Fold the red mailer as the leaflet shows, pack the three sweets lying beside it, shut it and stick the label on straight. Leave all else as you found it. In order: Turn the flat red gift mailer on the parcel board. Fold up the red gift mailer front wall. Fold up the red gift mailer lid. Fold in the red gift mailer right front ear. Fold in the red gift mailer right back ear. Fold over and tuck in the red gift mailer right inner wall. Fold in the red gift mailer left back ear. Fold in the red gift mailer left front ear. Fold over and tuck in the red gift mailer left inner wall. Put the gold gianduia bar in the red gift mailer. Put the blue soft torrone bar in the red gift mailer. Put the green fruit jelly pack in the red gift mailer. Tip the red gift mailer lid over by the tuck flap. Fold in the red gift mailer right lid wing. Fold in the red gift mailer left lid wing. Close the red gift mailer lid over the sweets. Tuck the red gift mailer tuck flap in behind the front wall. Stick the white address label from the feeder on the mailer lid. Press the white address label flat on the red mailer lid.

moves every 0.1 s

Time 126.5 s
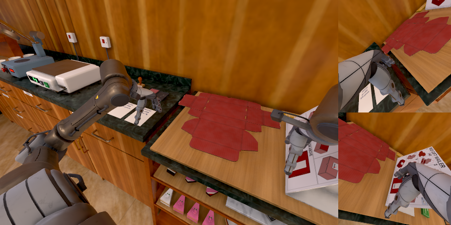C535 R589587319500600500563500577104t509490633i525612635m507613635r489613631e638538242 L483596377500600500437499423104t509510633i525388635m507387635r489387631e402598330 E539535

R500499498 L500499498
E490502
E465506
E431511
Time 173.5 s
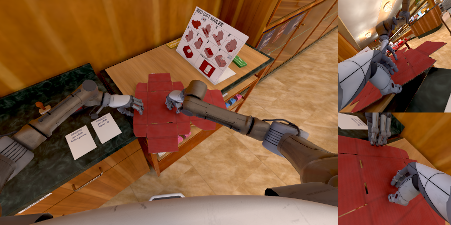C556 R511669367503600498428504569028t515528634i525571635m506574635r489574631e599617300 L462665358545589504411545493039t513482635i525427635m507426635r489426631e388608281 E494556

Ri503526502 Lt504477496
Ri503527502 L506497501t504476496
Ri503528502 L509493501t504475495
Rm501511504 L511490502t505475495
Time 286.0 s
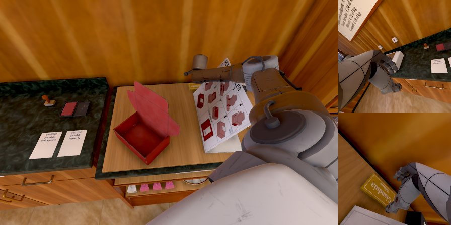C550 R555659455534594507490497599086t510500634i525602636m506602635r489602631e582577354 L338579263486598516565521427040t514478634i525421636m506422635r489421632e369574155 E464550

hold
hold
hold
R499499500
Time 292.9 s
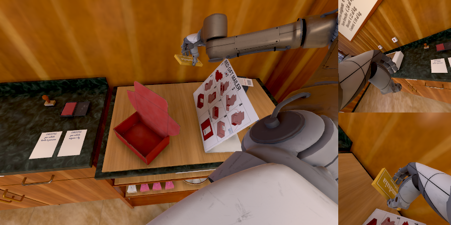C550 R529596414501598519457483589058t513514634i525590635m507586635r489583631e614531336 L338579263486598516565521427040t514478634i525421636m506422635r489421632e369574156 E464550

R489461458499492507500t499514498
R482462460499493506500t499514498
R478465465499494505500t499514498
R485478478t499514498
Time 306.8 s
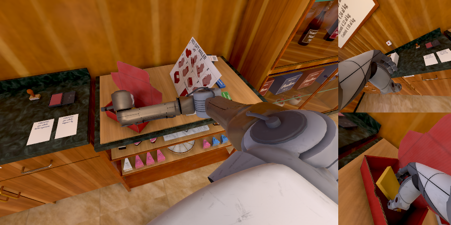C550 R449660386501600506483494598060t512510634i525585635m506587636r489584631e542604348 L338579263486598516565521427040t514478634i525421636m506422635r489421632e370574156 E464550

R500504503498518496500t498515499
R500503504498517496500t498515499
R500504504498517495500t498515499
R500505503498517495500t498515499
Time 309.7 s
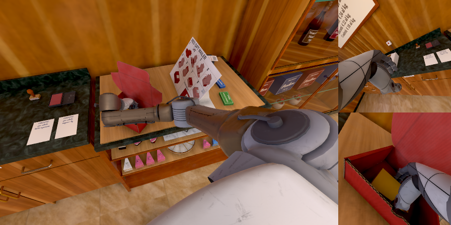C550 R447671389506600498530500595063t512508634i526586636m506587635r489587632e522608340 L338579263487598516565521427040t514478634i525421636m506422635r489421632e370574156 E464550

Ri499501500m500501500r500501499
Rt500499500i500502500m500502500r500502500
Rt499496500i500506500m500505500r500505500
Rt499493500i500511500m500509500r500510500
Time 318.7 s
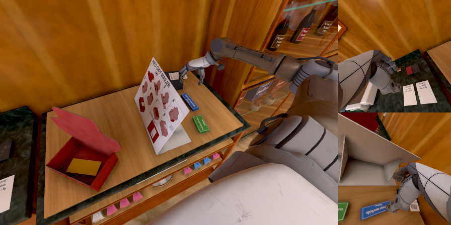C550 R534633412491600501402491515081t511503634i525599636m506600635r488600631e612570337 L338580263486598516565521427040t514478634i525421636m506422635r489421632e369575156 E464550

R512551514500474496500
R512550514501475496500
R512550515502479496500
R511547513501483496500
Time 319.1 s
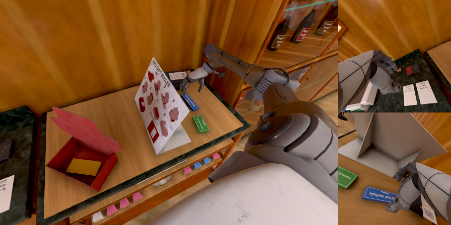C550 R539655418494600499402494481081t511503634i525599636m506600635r488600631e593585345 L338580263486598516565521427040t514478634i525421636m506422635r489421632e369575156 E464550

R508529507501490497500
R504509502
hold
hold
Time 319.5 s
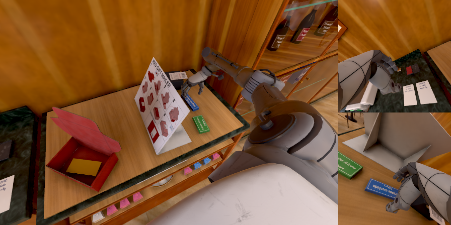C550 R540660419496600499403496475081t511503634i525599636m506600635r488600631e585588348 L338580263486598516565521427040t514478634i525421636m506422635r489421632e369575155 E464550

hold
hold
hold
R500499500
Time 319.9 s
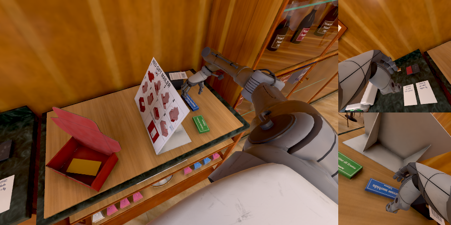C550 R540660419496600499403496475081t511503634i525599636m506600635r488600631e585588348 L338580263486598516565521427040t514478634i525421636m506422635r489421632e369575156 E464550

hold
hold
hold
R500499499
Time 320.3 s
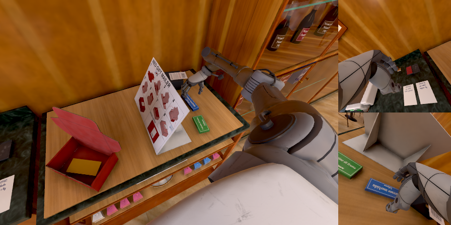C550 R540660420496600499403496475081t511503634i525599636m506600635r488600631e585588349 L338580263486598516565521427040t514478634i525421636m506422635r489421632e369575156 E464550

R498500498500497500500
R494503495500492500500
R493507494500489500500
R493510495500490500500
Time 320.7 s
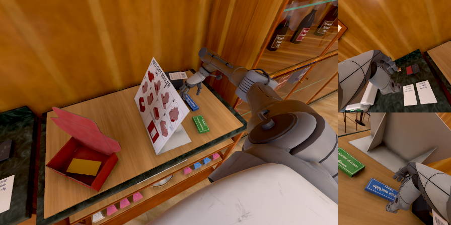C550 R538663418496600499407496464081t511503634i525599636m506600635r488600631e580588350 L338580263486598516565521427040t514478634i525421636m506422635r489421632e369575156 E464550

R496514496500493499500
R498518497
R500516497500499500500
hold
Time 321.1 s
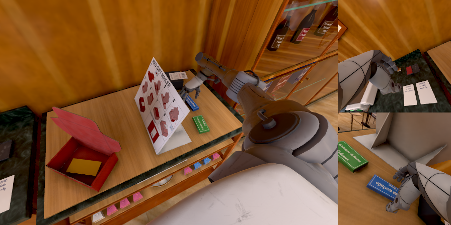C550 R537670418497600498409496460081t511503634i525599636m506600635r488600631e573591352 L338580263486598516565521427040t514478634i525421636m506422635r489421632e370575155 E464550

R500501498
hold
hold
R501498499
R501499499t500503500i500499500m500498500r500498500
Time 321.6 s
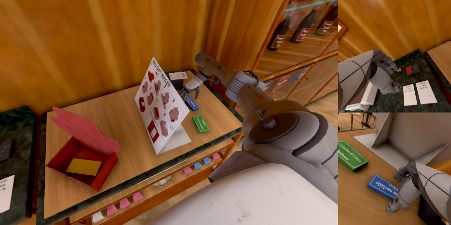C550 R537670418497600498409496460081t511503634i525599636m506600635r488600631e572591352 L338580263486598516565521427040t514478634i525421636m506422635r489421632e369575156 E464550

R501505499t501506500i500496500m500495500r500495500
R500509499t501506500m500495500
R500506499t501506500i500496500m500495500r500495500
Rt501505500i500496500m500495500r500495500
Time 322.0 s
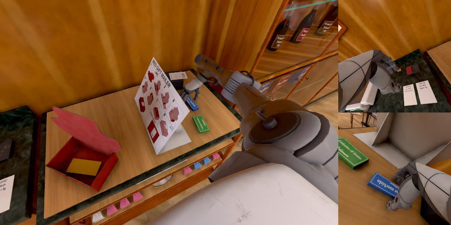C550 R537673418497600498409496460069t512509634i525595636m506594635r488595631e568591353 L338580263486598516565521427040t514478634i525421636m506422635r489421632e369575156 E464550

R501499498t501505500i500496500m500495500r500495500
Rt501505500i500495500m500495500r500495500
Rt501504500i500495500m500495500r500495500
Rt501504501i500495500m500495500r500495500
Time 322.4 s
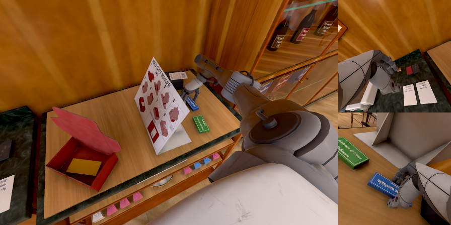C550 R537673418497600498409496460058t513515634i525590636m506589635r488589631e569591353 L338580263486598516565521427040t514478634i525421636m506422635r489421632e369575156 E464550

R500499498t501503501i500495500m500495500r500495500
Rt501504500i500495500m500495500r500495500
Ri500495500m500495500r500495500
Rt501504500i500495500m500495500r500495500
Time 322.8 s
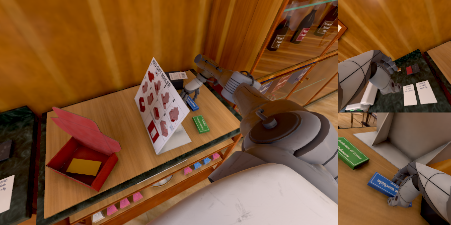C550 R537673418497600499409497460047t513519634i525583636m506581635r488582631e569591353 L338580263486598516565521427040t514478634i525421636m506422635r489421632e370575156 E464550

Rt501504500i500494500m500495500r500495500
Ri500494500m500495500r500495500
Rt501504500i500494500m500495500r500495500
Rt500499500i500494500m500501500r500499500
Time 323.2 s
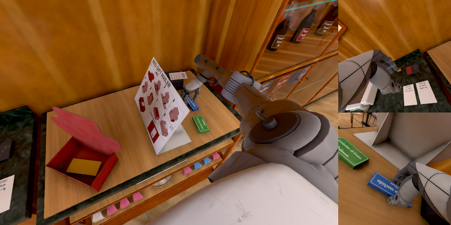C550 R537673418497600499409497460040t514521634i525576636m506577636r488577631e569591353 L338580263486598516565521427040t514478634i525421636m506422635r489421632e370575156 E464550

Rt500504499i499498499m500499499r500499500
Rt501510499i499497499m500498499
Rt501516497i499494498m500496499r500498499
Rt501516497i499493498m500496499
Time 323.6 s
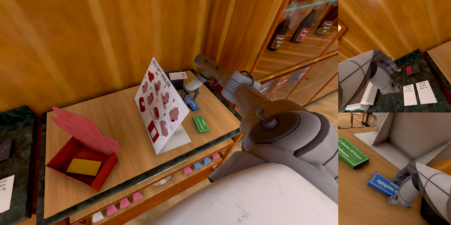C550 R537673418497600499409497460038t514521634i525575635m506576635r488576631e569591353 L338580263486598516565521427040t514478634i525421636m506422635r489421632e369575156 E464550

Rt501516497i499492498m500495499
Rt501515497
Rt501515497
Rt501515497
Rt501515497
Rt501515497
R500499497t501515497
R500499496t501515497
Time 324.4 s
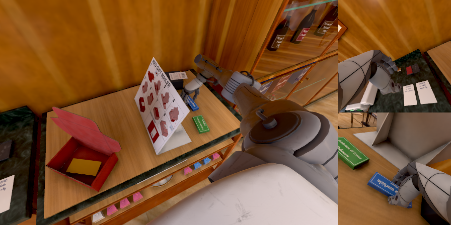C550 R537673418497600499409497460037t514522634i524575635m506576635r488576631e569592352 L338580263486598516565521427040t514478634i525421636m506422635r489421632e370575156 E464550

Rt501515497
Rt500515497
Rt500515497
Rt500515497
R500495498t500515497
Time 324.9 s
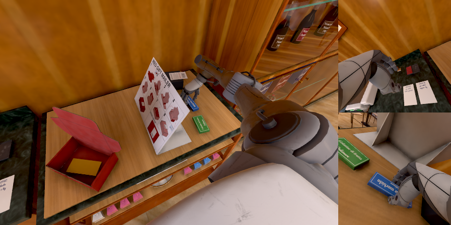C550 R537673417497600499409497460037t514522634i524575635m506576635r488576631e570592352 L338580263486598516565521427040t514478634i525421636m506422635r489421632e369575156 E464550

R500488498t500515497
R501479499t500515497
R501470498t500515497
R501471498t500515497
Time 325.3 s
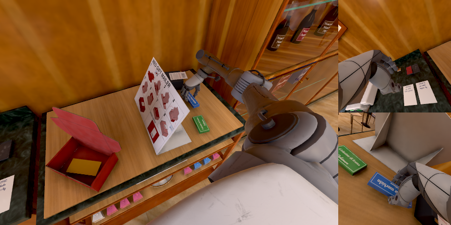C550 R537663417497600499409497460037t514522634i524575635m506576635r488576631e577590351 L338580263486598516565521427040t514478634i525421636m506422635r489421632e369575155 E464550

R501484498t500515497
Rt500515497i500492498m500495498
Rt500515497
Rt500515497
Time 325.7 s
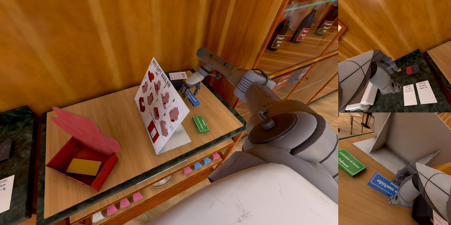C550 R537662417497600498409497460037t514522634i525575635m506576635r488576631e579589350 L338580263486598516565521427040t514478634i525421636m506422635r489421632e369575156 E464550

Rt500515497i499492499m500495499
R500495498500501500500t500515497
R498479494500510501500t500515498e526493492
R494461489500520502500t500515497e549487483
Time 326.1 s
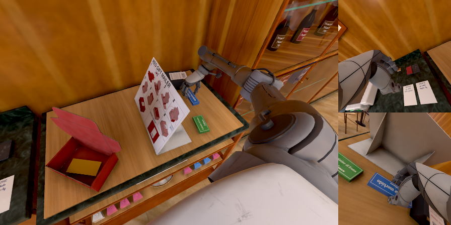C550 R536658416497600499406496465037t514522634i525575636m506576635r488576631e584588349 L338580262487598516565521427040t514478634i525421636m506422635r489421632e370575155 E464550

R493452485500525503500t500515497e555482478
R492450485500526504500t500515497e548478479
R491451486500526505500t500515497e541474481
R490451486500526505500t500515497r500499500
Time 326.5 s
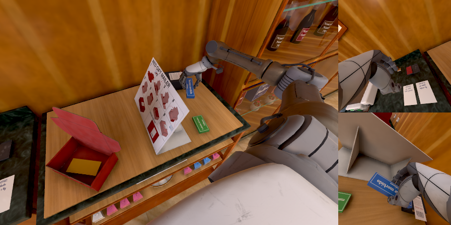C550 R531636411492600501401492507037t514522634i525575636m506576635r488576631e605578340 L338580263486598516565521427040t514478634i525421636m506422635r489421632e369575156 E464550

R490451486500525504500t500515497
R490451486501525504500t500515497
R491451485501525504500t500515497r500498500
R491452484501525504500t500515497
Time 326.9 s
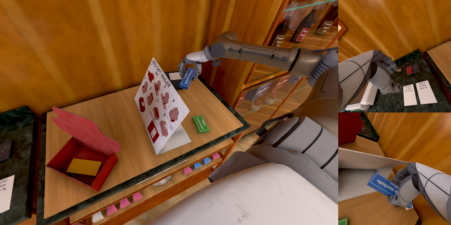C550 R527615405489599506410487543037t514522634i525575636m507576635r488576631e618560333 L338580263486598516565521427040t514478634i525421636m506422635r489421632e369575156 E464550

R490452485501525504500t500515497
R489452485501525504500t499515497e508484492
R489453486502525503500t499515497e504498495 Le499500502
R490452486502524503500t499515497
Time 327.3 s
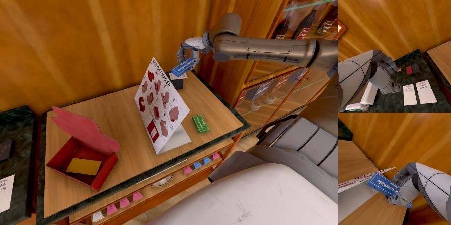C550 R523594400488598514433482572037t514522634i525575636m507576635r488576632e622551329 L338580263486598516565521427040t514478634i525421636m506422635r489421632e369575156 E464550

R491450486502521503500t499515497
R492454487501517502500t499515497
R495470491501510501500t499515497
R499489496t499515497
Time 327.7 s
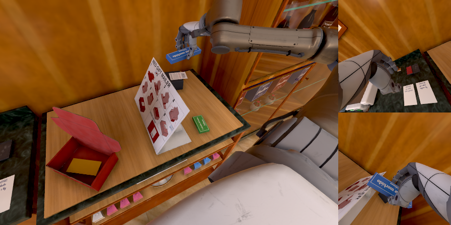C550 R519579396489598518449479583037t514522634i525575636m507576635r488576632e621546331 L338580263486598516565521427040t514478634i525421636m506422635r489421632e369575156 E464550

Rt499515497
Rt499515497
Rt499515497
Rt499515497
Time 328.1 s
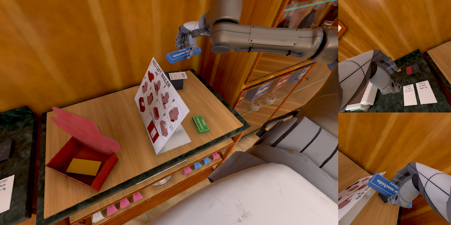C550 R519579396489598518449479583037t514522634i525575636m507576635r488576632e621546331 L338580263486598516565521427040t514478634i525421636m506422635r489421632e369575156 E464550

Rt499515497
R501499499t499515497
Rt499515497
Rt499515497
Rt499515497
Rt499515497
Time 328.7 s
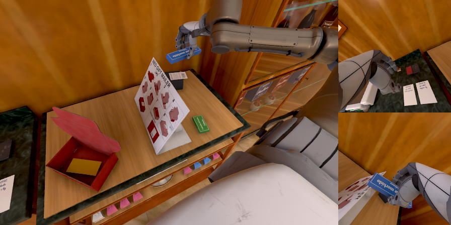C550 R520580396489598518449479583037t514522634i525575636m507576635r488576632e621546331 L338580263486598516565521427040t514478634i525421636m506422635r489421632e369575156 E464550

Rt499515497 B497501503
Rt499515497 B488504512
Rt499515497 B474508526
Rt499515497 B461512538
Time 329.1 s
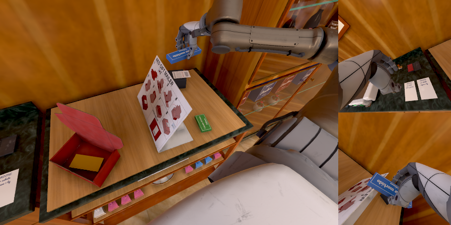C550 R520580395489598517449479583037t514522634i525575636m507576635r488576632e620546328 L338580262486598515565521427040t514478634i525421636m506422635r489421632e371575149 E464550

Rt499515497i500492498 B451515547
Rt499515497 B444517554
Rt499515497 B441517558
Rt499515497i499493498 B443516557
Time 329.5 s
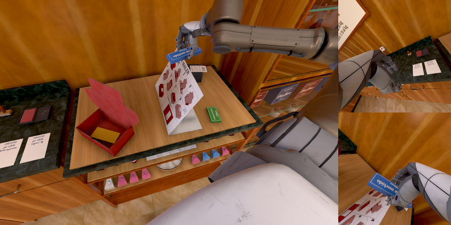C550 R520579396489598518449479583037t514522634i526574636m507576635r488576632e622546332 L338580263487598516565521427040t514478634i525421636m506422635r489421632e370575156 E464550

Rt499515497 B448515552
Rt499515497 B456513544
Rt499515497 B467510533
Rt499515497 B479506521
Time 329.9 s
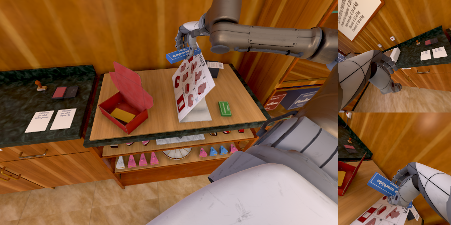C550 R519579397489598518449479583037t514522634i525575635m507576635r488576632e620546333 L337580264487598517565521427040t514478634i525421636m506422635r489421632e369575158 E464550

Rt499515497
Rt499515497
Rt499515497
Rt499515497
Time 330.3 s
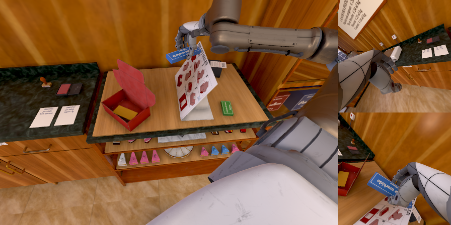C550 R519580397489598518449479583037t514522634i525575635m507576635r488576632e620546331 L337580263487598516565521427040t514478634i525421636m506422635r489421632e369575156 E464550

R502497496500500500500t499515497
Rt499515497m499494498
Rt499515497
Rt499515497
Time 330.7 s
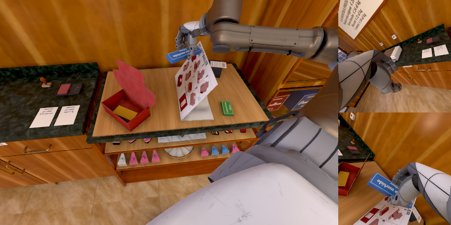C550 R520579396489598518449479583037t514522634i525575635m506575635r488576632e621546331 L338580263486598516565521427040t514478634i525421636m506422635r489421632e369575156 E464550

R500500501t499515497r500498499
Rt499515497
R497500499500501500500t499515497
R484502497499505500500t499515497e482520520
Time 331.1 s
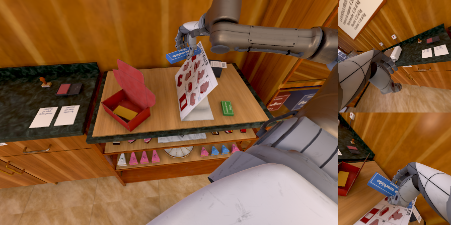C550 R519580396489598518449479584037t514521634i525575635m506575635r488576631e620546332 L338580263486598516565521427040t514478634i525421636m506422635r489421632e369575156 E464550

R469504497499508500500t499515497r500499500e465541534
R459506498499509499500t499515497e452545540
R450507498498511499500t499515497
R442507497498513499500t499515497
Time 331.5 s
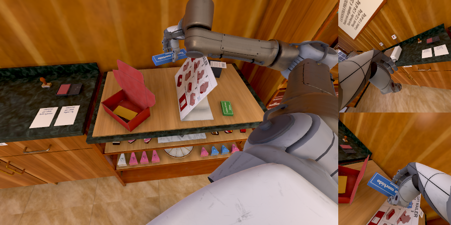C550 R503583396492598516462482591037t514521634i525575635m506575635r488576631e601563347 L337580263486598516565521427040t514478634i525421636m506422635r489421632e369575156 E464550

R438506496498514499500t499515497e421522538
R438505495498514499500t498515497e420515530
R439504495499514499500t498515497e417513522
R439505496499514500500t498515497e418511514
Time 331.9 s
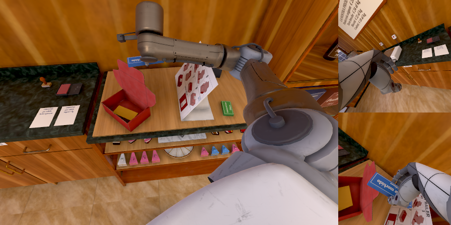C550 R476586395498599514481485597037t514521634i525575635m506575635r488576631e567571361 L338580263486598516565521427040t514478634i525421636m506422635r489421632e370575156 E464550

R440508497498514500500t498515497e420508507
R442511498498515500500t498515497e424506500
R447519498498516501500t498515497e431508493
R455530498497516501500t498515497e441512488
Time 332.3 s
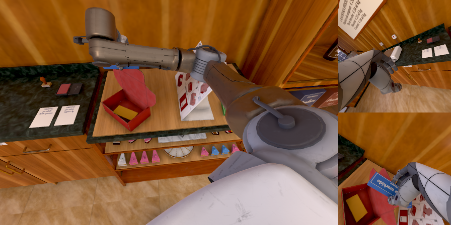C550 R451592394501599511504489599037t514521634i525575635m506575635r488576631e535574361 L338580263486598516565521427040t514478634i525421636m506422635r489421632e370575156 E464550

R470543499497516501500t498515497e456519485
R483552500498516501500t498515497e470525484
R494559501498515502500t498515497e480528484
R499562501498514502500t498515497e486529483
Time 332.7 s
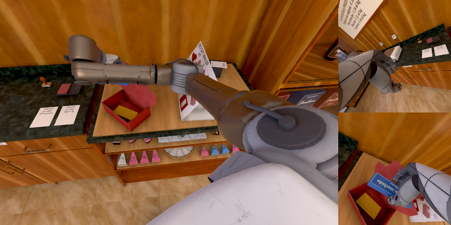C550 R441612393503600507527493596037t514521634i525575635m506575635r488576631e520583355 L338580263487598516565521427040t514478634i525421636m506422635r489421632e370575156 E464550

R502563501498514501500t498515497e487528482
R502562501498513501500t498515497e487526482
R502560501499510501500t498515497e490524483
R504557503499507502500t498515497e492521485
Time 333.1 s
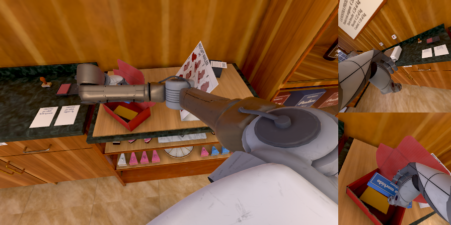C550 R440639393503600504544495590037t514521634i525575635m506575635r488576631e515594347 L338580263487598516565521427040t514478634i525421636m506422635r489421632e370575156 E464550

R506551505t498515497e495517487
R508546506500501501500t498515497e497514489
R508540505t498515497e495515488
R506536502t498515497e494515487
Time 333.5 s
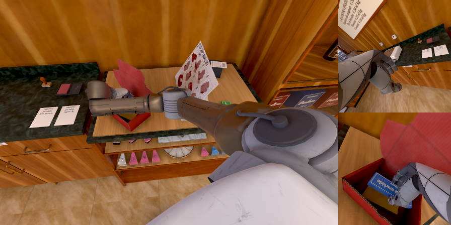C550 R441659395502600503547496588037t514521634i525575635m506575635r488576631e513601342 L338580263486598516565521427040t514478634i525421636m506422635r489421632e370575156 E464550

R504529500t498515497
R503521500t498515497
R503511500t497515497
R503503500t497515497
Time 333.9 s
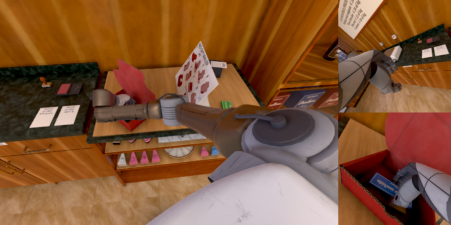C550 R442669396502600503547496588037t514521634i525575635m506575635r488576631e512604339 L338580263487598516565521427040t514478634i525421636m506422635r489421632e370575156 E464550

Rt497515497
Rt497515497
Rt497515497
Rt497515497
Rt498508498i500496499m500497499r500499500
Rt500499500i500499500m500499500r500499500
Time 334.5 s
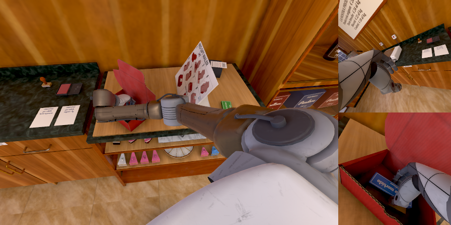C550 R442669396502600503547496588038t514521634i525575635m506575635r488576631e512604339 L338580263487598516565521427040t514478634i525421636m506422635r489421632e370575156 E464550

Ri500501500m500501500r500501500
hold
Rt500500499i500501500m500502500r500502500
Rt500499500i500502500r500502500
Rt499495500i500506500m500505500r500505500
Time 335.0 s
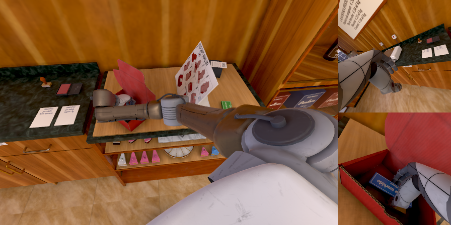C550 R442669396502600503547496588043t513519634i525577636m506578635r488579631e512604339 L338580263487598516565521427040t514478634i525421636m506422635r489421632e370575156 E464550

Rt499494500i500509500m500508500r500508500
hold
Rt500499500
Rt500501500
Rt500502500m501500500
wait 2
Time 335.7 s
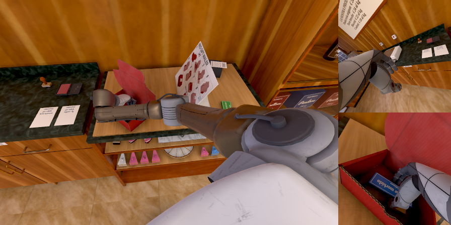C550 R442669396502600503547496588054t513516634i525585635m507585635r488586631e512604339 L338580263487598516565521427040t514478634i525421636m506422635r489421632e370575156 E464550

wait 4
R502497500
R502492500
R501483499
R500472498
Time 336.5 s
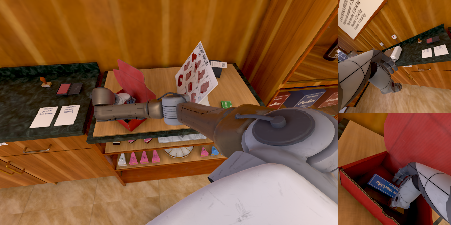C550 R442665396502600503547496588054t513516634i525585635m507585635r488586631e513604340 L338580263487598516565521427040t514478634i525421636m506422635r489421632e370575156 E464550

R499463496
R497456493
R497464494
R499482497e495491504
